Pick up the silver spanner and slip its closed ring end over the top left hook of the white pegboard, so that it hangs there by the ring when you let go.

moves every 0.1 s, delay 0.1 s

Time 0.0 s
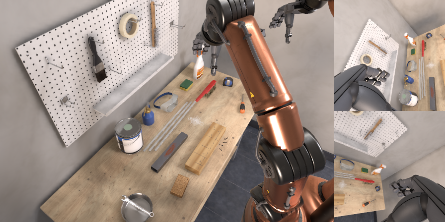C546 R589597433499600500482500598080t513490603i518589604m503590605r489590602e635605375 L524597392500600499519500402081t513510603i518411604m503411605r489410602e555599317

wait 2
Li501500500r500509501
Lm501500500r500536496
Li502500500m502500500r502553473
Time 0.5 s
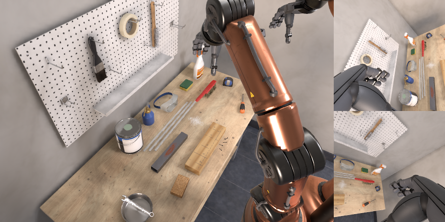C546 R589597433499600500482500598080t513490603i518589604m503590605r489590602e635605375 L524597392500600499519500402081t513510603i518411604m503411605r489412602e555599317

Lr502543457
Lr502519463
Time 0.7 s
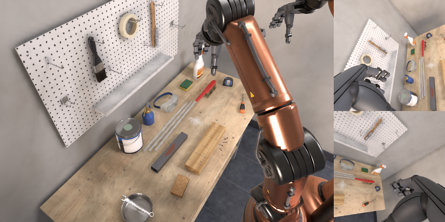C546 R589597433499600500482500598080t513490603i518589604m503590605r489590602e635605375 L524597392500600499519500402081t513510603i519411604m504411605r489448596e555599317

hold
Lr500501494
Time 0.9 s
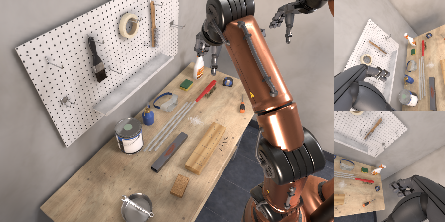C546 R589597433499600500482500598080t513490603i518589604m503590605r489590602e635605375 L524597392500600499519500402081t513510603i520411604m505411605r491467564e555599317

Lr500500496
L498505499499499500500t500499500
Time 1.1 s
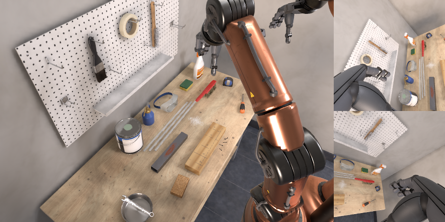C546 R589597433499600500482500598080t513490603i518589604m503590605r489590602e635605375 L524597392500600499519500402081t513511603i520411604m505411605r491467559e555599317

L495514499498499501500i500501500m500501500r500499498
L490525498496498501500t500495501i500503501m500504500
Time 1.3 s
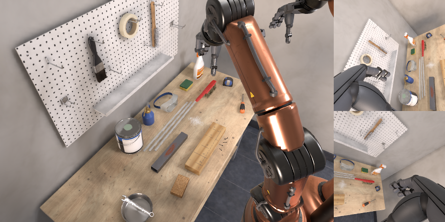C546 R589597434499600500482500598080t513490603i518589604m503590605r489590602e635605375 L524598392500600499519499402081t513510603i520411604m505411605r491467557e555599317

L486535497494496502500t500498501i500502501m500503500
L484542497493495502500
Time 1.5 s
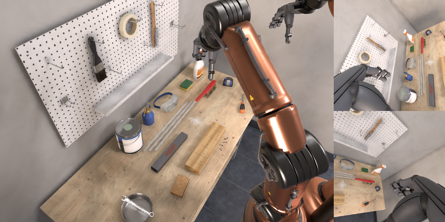C546 R589597434499600500482500598080t513490603i518589604m503590605r489590602e635605375 L522603392499600496520496402081t513509604i520412605m505412605r491466556e556600315

L482546497492495502500t500499500i500502500m500501500
L481548497491496503500t500494501m500502500
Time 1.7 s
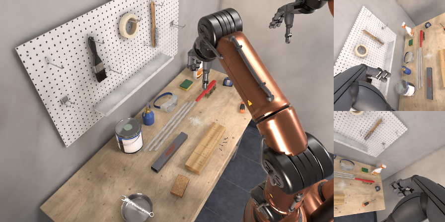C546 R588597434499600500482500598080t513490603i518589604m503590605r489590602e635605375 L518612391497600491524492403081t513508604i520413605m505414605r491466556e557600313

L481550497491496503500t500488502i500504501m500505500r500500498
L482550497491496503500t500495501i500502501m500503500r500500499
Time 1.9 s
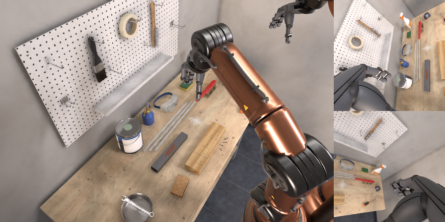C546 R588597433499600500482500598080t513490603i518589604m503590605r489590602e635605375 L514622390496599484527486405078t513505605i520415605m505414605r491466556e558600312

L482549497491497503500t500489501i500507501m500506500r500500498
L482549497490497503500t500499500i500501500m500502500r500500501
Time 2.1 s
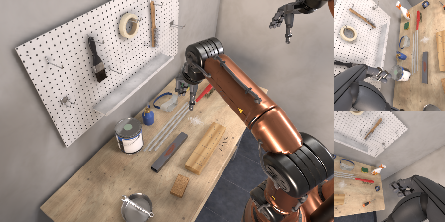C546 R588597434499600500482500598080t513490603i518589604m503590605r489590602e635605375 L510633389494597477530480407069t513499606i520417606m505417605r491466555e558600313

L482550498490498504500t500488500i500506501m500508500r500500499
L482550498490498504500t500505499i500497499m500502500r500500501
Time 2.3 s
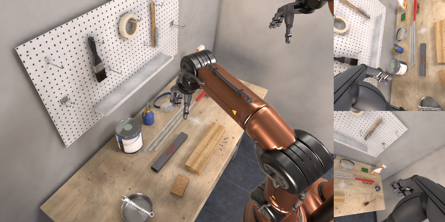C546 R588597433499600500482500598080t513490603i518589604m503590605r489590602e635605375 L506644388493595470533474409062t513495606i520421606m505420605r491466554e557600315

L483550497490498503500t500493500i500504500m500507500r500500499
L483550497490499503500t500507499i500499499m500499500r500500501
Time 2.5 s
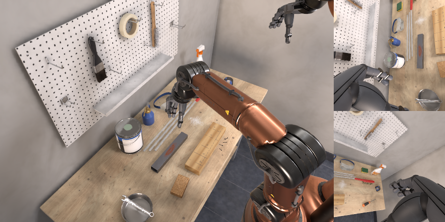C546 R588597434499600500482500598080t513490603i518589604m503590605r489590602e635605375 L502655387490592463535468412057t513492606i520422607m505424605r491466554e555599318

L483550497490500503500t500504499i500501499m500499500
L483550497490501503500t500505499i500501499m500499500
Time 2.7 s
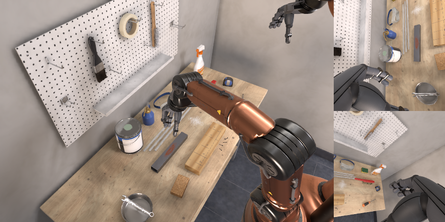C546 R588597434499600500482500598080t513490603i518589604m503590605r489590602e635605375 L498665386489589456536462415056t513493606i520422606m505425605r491466554e552600322

L484551497490501502500t500502499i500500499
L484550497490501502500t500490500i500504501m500507500r500500499
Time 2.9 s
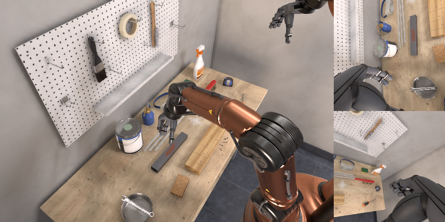C546 R588597434499600500482500598080t513490603i518589604m503590605r489590602e635605375 L495676386487585449536456418062t513497605i520422605m505424605r491466555e548601328

L484551497490502502500t500497500i500504500m500503500r500500501
L484551497490503502500t500494500i500505500m500503500r501500500
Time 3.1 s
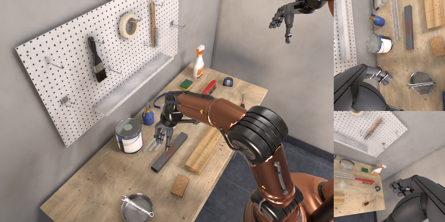C546 R588597434499600500482500598080t513490603i518589604m503590605r489590602e635605375 L491687385486581443536451421059t513495605i520423605m505426605r491466555e543603334

L485551498490504501500t501483498i500511499m500509498r500500498
L485550498490504501500t500499500i501500500m500502500r500500501
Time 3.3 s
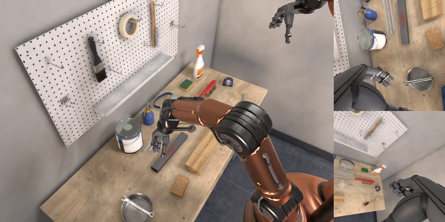C546 R588597434499600500482500598080t513490603i518589604m503590605r489590602e635605375 L488698384484576437535445424052t513492605i520427606m505428605r492466555e538606341

L485550498490505500500t500489498i500507499m500508499r500500499
L485551497490506499500t499506500i501500500m500499501r500500501
